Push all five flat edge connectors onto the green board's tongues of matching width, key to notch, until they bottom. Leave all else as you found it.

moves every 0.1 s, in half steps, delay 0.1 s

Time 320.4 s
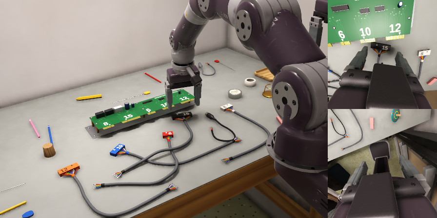C528 R601577463500600501595500531094e636484415 L505631502497599512598500520082e528535443

L500496497500500500500
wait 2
L501498499
hold
L501500499
L499504499
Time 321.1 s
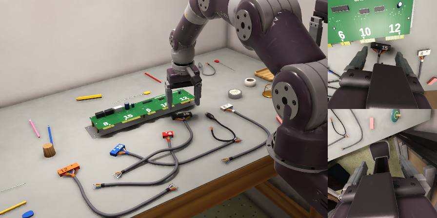C528 R601577463500600501595500531094e636484415 L505631502497599512598500520082e528535442

L496510496
L495522494503500500500
L495532494
L497534494
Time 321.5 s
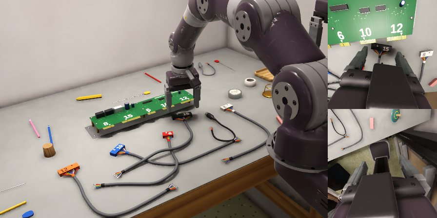C528 R601577463500600501595500531094e636484415 L504634502497599513598500520082e528536443

L500530497
L501522499
L501512499
L500506497
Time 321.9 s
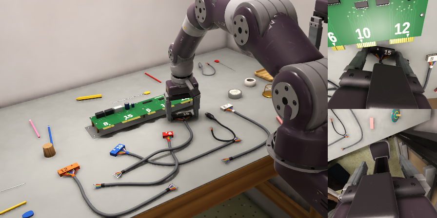C528 R601577463500600501595500531094e636484415 L504641502497599513598500520082e527541444

hold
hold
L501498499501500501460
L501498499501500501460
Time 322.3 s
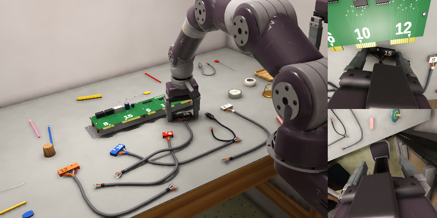C528 R601577463500600501595500531094e636484415 L504642501497599513598500520082e527542444

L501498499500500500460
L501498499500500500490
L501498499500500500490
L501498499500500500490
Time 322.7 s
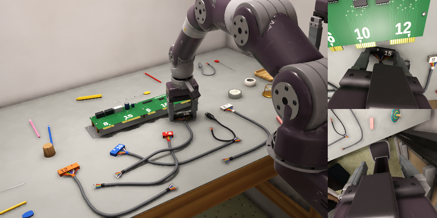C528 R601577463500600501595500531094e636484415 L504642501497599513598500520067e527542444

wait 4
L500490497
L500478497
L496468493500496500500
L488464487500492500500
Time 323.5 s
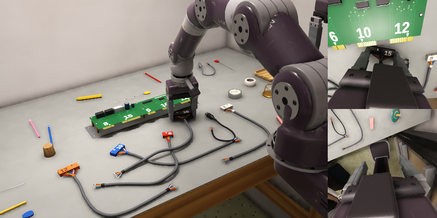C528 R601577463500600501595500531094e636484415 L504639501497599513598500521067e527540443

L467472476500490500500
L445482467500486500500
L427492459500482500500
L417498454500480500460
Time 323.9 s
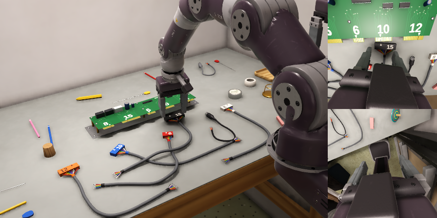C528 R601577463500600501595500531094e636484415 L494634496496599514595500530057e523535440

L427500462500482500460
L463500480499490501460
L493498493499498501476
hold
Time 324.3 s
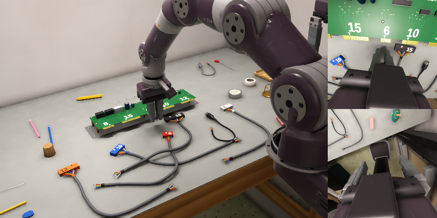C528 R601577463500600501595500531094e636484415 L482634489495599513592500539001e515535436

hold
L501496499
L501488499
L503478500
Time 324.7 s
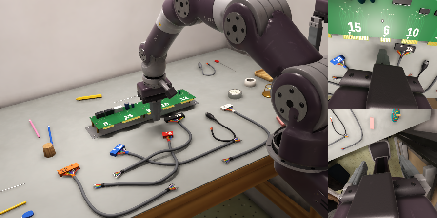C528 R601577463500600501595500531094e636484415 L482634489495599513592500539000e516535436

L511468503
L519460509500500500540
L537468523500500500540
L554484532500498500540
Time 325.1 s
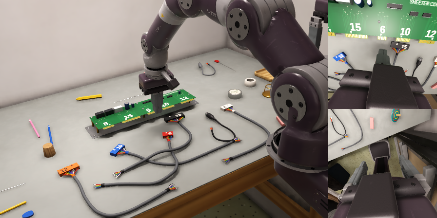C528 R601577463500600501595500531094e636484415 L485627491495599513592500539015e517531435

L557502532500498500540
L551516529500500500540
L535520520500500500512
L521516511
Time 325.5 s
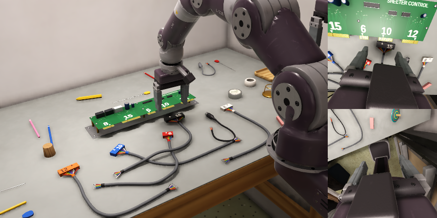C528 R601577463500600501595500531094e636484415 L496629498494599512592500540082e524532439

hold
hold
hold
hold
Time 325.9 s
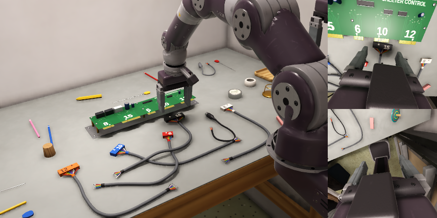C528 R601577463500600501595500531094e636484415 L498630499494599513592500540082e525534441

hold
L501506499
L501514499
L503526500
L501536501
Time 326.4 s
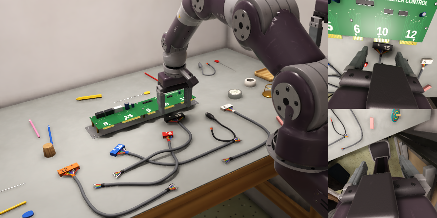C528 R601577463500600501595500531094e636484415 L498632499495599512592500540082e525535441

L500536500501498501500
L500530500
L501522499
L501514499
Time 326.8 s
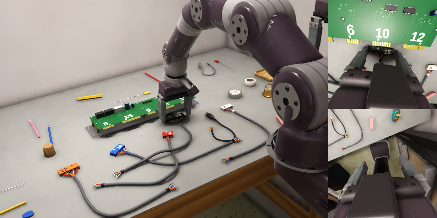C528 R601577463500600501595500531094e636484415 L498640499494599512591500541082e524541443

hold
L501502499
hold
L500502497500500500460
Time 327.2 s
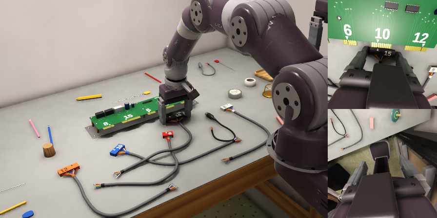C528 R601577463500600501595500531094e636484415 L498642500494599513591500541082e524542443

L500502497500500500460
L501502499500500500460
L501502499500500500490
L501502499500500500490
